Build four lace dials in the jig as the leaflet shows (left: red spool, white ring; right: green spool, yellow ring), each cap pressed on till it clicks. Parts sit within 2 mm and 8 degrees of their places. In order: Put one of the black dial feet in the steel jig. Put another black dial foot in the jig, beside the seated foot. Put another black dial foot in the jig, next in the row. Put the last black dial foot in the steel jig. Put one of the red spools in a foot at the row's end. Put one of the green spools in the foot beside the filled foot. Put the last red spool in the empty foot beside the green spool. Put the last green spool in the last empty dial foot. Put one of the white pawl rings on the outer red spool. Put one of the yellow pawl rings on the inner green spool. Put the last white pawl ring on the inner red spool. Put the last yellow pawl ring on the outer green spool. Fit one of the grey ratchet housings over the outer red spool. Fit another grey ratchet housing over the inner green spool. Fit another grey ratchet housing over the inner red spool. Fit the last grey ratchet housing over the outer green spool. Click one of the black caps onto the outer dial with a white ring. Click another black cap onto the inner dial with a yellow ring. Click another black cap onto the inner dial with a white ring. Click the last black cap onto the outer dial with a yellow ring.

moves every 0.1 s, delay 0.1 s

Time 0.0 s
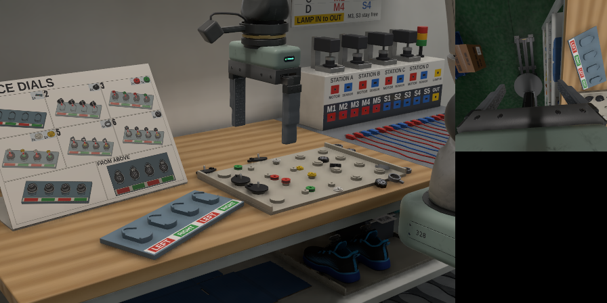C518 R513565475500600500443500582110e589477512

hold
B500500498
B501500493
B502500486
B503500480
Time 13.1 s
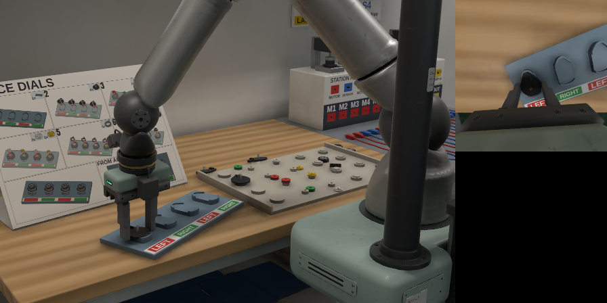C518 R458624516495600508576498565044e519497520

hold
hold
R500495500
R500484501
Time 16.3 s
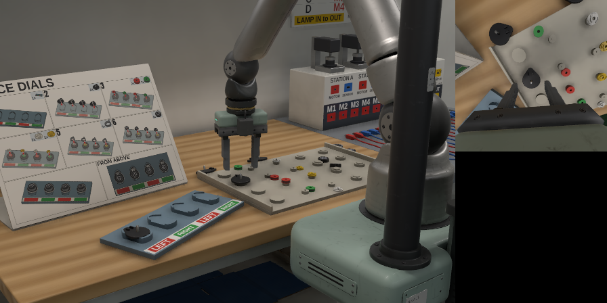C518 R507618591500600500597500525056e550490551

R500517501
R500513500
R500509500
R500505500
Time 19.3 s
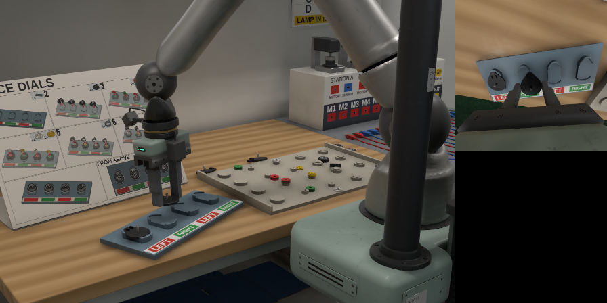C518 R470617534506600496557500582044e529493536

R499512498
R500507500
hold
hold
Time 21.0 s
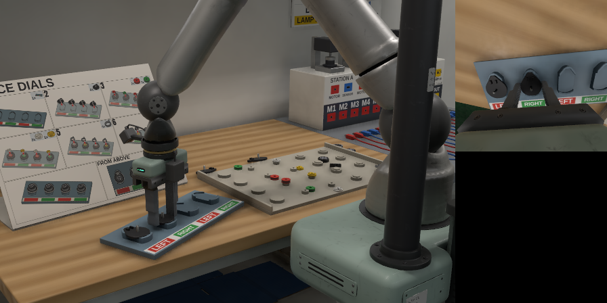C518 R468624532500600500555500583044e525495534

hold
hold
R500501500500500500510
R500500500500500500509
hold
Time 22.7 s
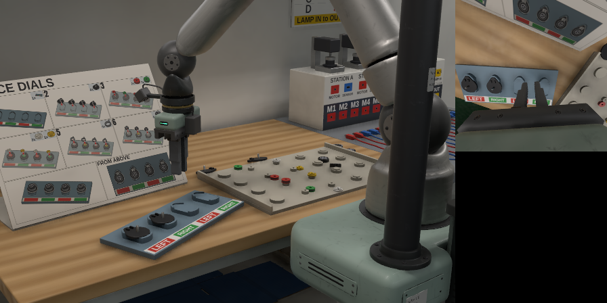C518 R476609566500600500538501592014e542491548

R510499550501490500500
R510500550500490500500
R511501550500491500500
R511503550501491500500
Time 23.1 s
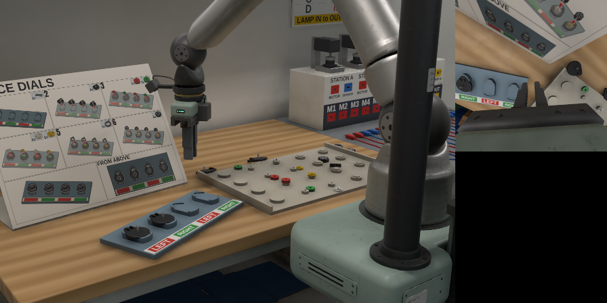C518 R480609585500600500525500597014e546495556

R510505550501490500500
R509509546500491500500
R508512540500492500500
R506515528501494500500
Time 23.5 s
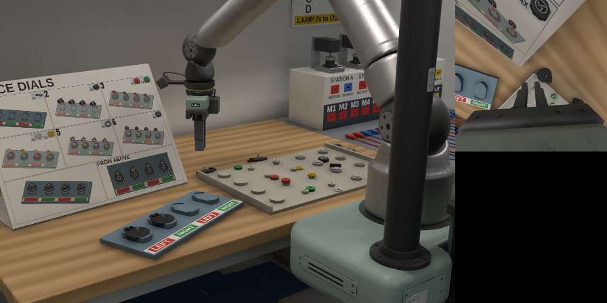C518 R485611607500600500511500599014e548502567

R503516514
R501514504
R500509501500500500500
R499504500
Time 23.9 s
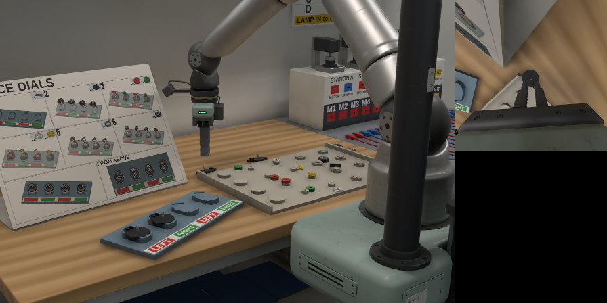C518 R486617615500600500506500600014e548507573

hold
hold
hold
R499502501498497499500
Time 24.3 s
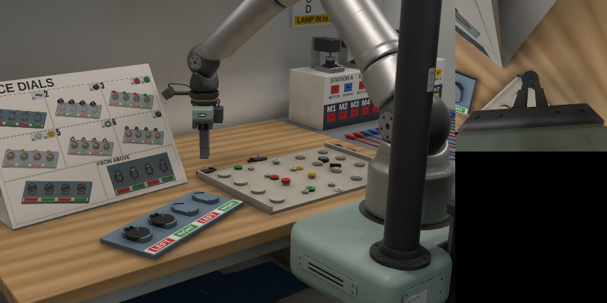C518 R486618615500600500506500600014e548508573

R497504503497494498500
R497506503496494497500
R498507501496494497500
R499507501494491497500
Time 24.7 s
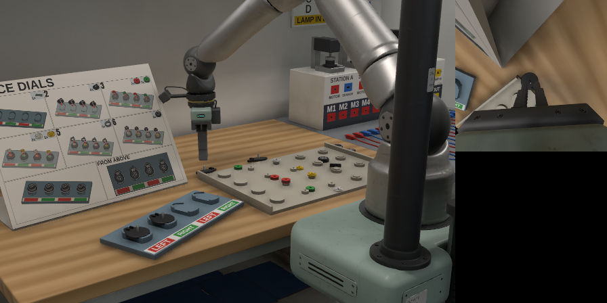C518 R485621615504600494497506600014e546513577

R500508500492488497500
R501508498493489497500
R502507497494491497500
R502507497495493498500
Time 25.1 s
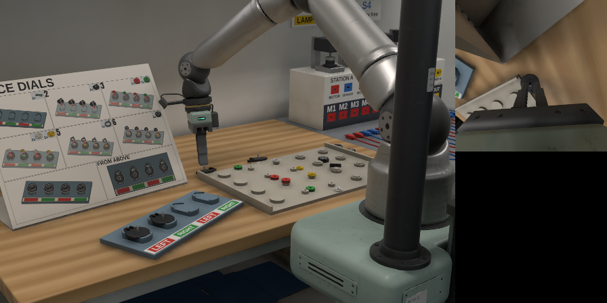C518 R486624615510598485481517597014e544519581

R501508498497496499500
R501506498499498499500
R500503499
R500502500
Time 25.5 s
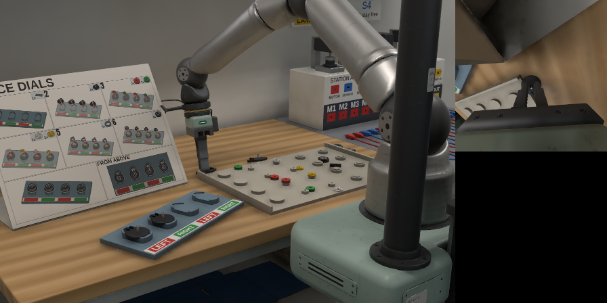C518 R486626614512598483477520595014e544522582

hold
hold
R500500500500500500486
hold
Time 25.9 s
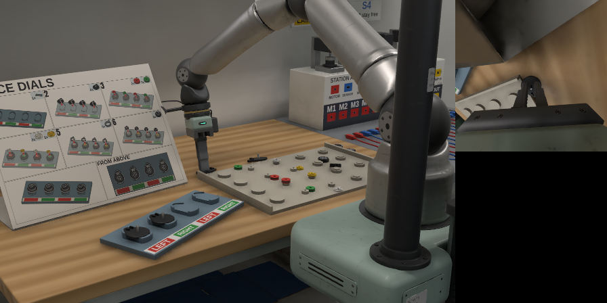C518 R486627614512598483478520595014e544522582

hold
hold
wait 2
R500488500
R501477499500499500500
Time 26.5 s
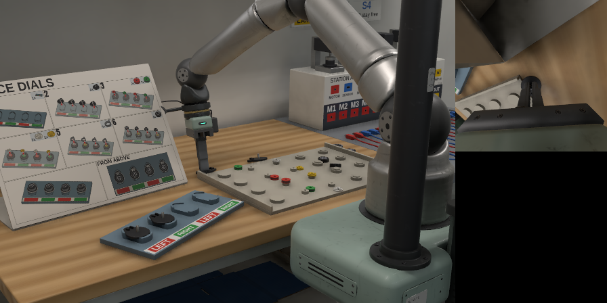C518 R486626614512598482478520595004e544521582

R507475489499495501500
R512479478499489503500
R514483471499482504500
R513487467499476504500e520477489
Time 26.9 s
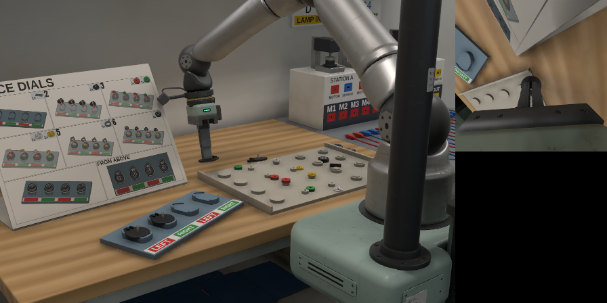C518 R489617609511598483469520593004e548513578

R511491466498472505500
R509493465498470505500
R506494463499469505500
R503495463499468505500
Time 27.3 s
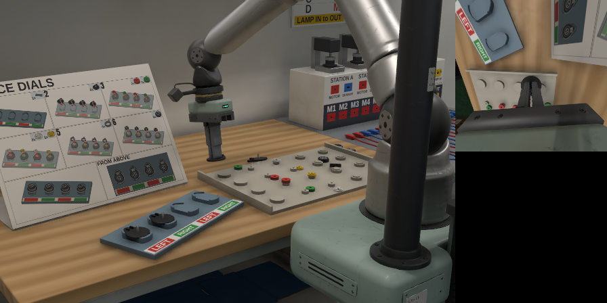C518 R494613594510598486433517572004e556504573

R501496463498468505500
R497498463498468504500
R494498463499468504500
R492499463499468504500
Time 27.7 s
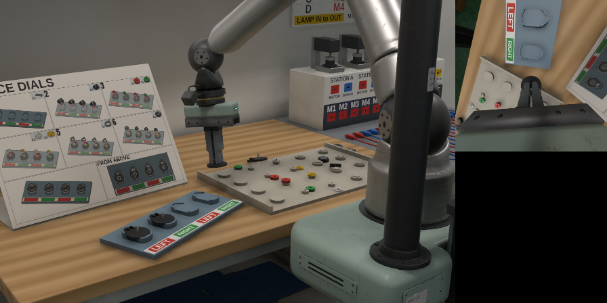C518 R493611576509599490404512525004e559499568

R489501464499468504500
R487502466499468504500
R484504467499468503500e488508504
R482506467500469503500e483511505
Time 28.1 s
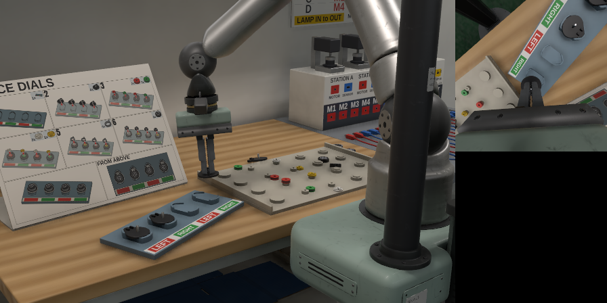C518 R488611560508599493403506476004e555500568

R480510470500473503500
R480513474500478502500
R486516484500486501500
R494516493500493501500
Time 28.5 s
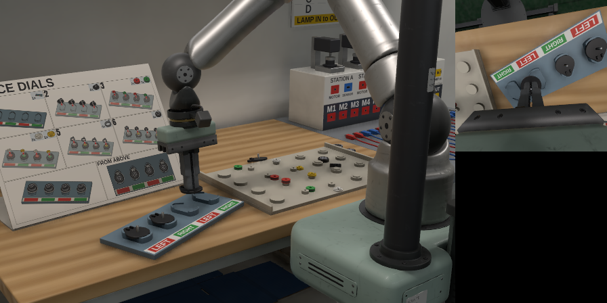C518 R480616548507600496419503441004e546505570

R499511498
R500506500
hold
hold
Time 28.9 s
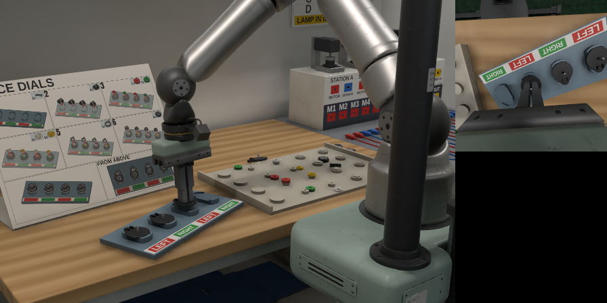C518 R479620547506600496421502438004e544507571

hold
R500501500
R500502501
R500503501
R500504500
